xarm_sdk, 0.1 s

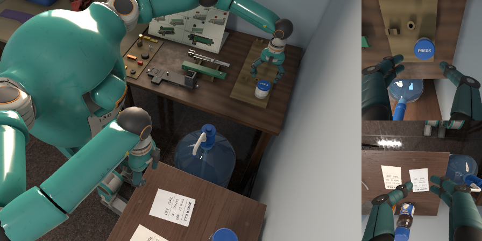R 385 -153 272, 0 0 -100, -16 99 0, 35, tips 0 -27 145, 12 25 147, -12 25 147. L 545 505 135, 0 -1 -100, 100 1 0, 74, tips 0 46 146, 12 -45 146, -12 -45 147. Base. Camera 620 -383 963, -28 51 -82, 88 48 0
right.set_servo_cartesian([385.4, -152.8, 272.3, 179.9, 0.2, -171.0])
right.set_gripper_position(235)
right.move_thumb(0.0, -26.8, 144.9)
right.move_index(11.5, 25.4, 146.7)
right.move_middle(-11.5, 25.1, 146.7)
left.set_servo_cartesian([544.6, 505.3, 134.7, -179.8, 0.6, 90.7])
left.set_gripper_position(496)
left.move_thumb(0.0, 46.0, 145.6)
left.move_index(11.5, -44.7, 146.3)
left.move_middle(-11.5, -44.8, 146.6)
base.move(0.0, 0.0, 0.0)

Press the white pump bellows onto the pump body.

right.set_servo_cartesian([385.4, -152.8, 272.2, 179.9, 0.2, -171.0])
right.set_gripper_position(236)
right.move_thumb(0.0, -26.9, 144.9)
right.move_index(11.5, 25.8, 146.6)
right.move_middle(-11.5, 25.6, 146.7)
left.set_servo_cartesian([548.5, 519.0, 133.1, -180.0, 0.3, 90.7])
left.set_gripper_position(498)
left.move_thumb(0.0, 45.7, 145.8)
left.move_index(11.5, -45.1, 146.3)
left.move_middle(-11.5, -45.3, 146.6)
base.move(-0.2, -0.2, 0.0)
